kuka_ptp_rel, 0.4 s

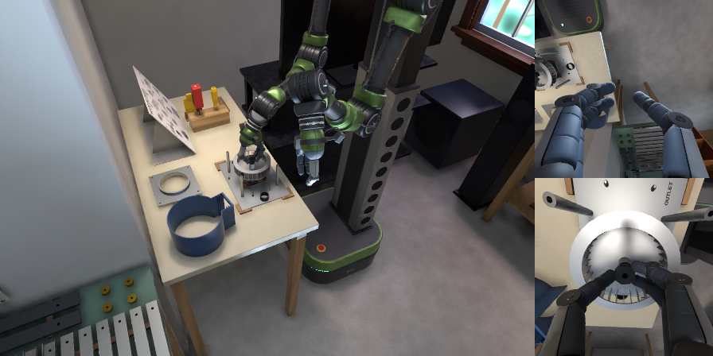R joints -32 2 86 -18 -51 -151, 483 4 921, 0 0 -100, -98 -17 0, 19, tips 0 -19 145, 12 18 146, -12 17 146. L joints 19 16 120 -35 -107 -141, 483 421 1210, 0 0 -100, 23 97 0, 25, tips 0 22 146, 12 -20 147, -12 -20 147. Torso joints 823. Base. Camera 852 984 1867, -29 -64 -71, -91 40 1

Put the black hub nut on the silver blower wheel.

R: PTP_REL {A1 -0.13, A2 0.18, A3 -0.33, A4 -1.17, A5 -0.40, A6 2.00}
R: GRIP(4.7)
L: PTP_REL {A1 -0.01, A2 0.03, A3 -0.05, A4 -0.01, A5 0.01, A6 0.02}
L: GRIP(25.1)
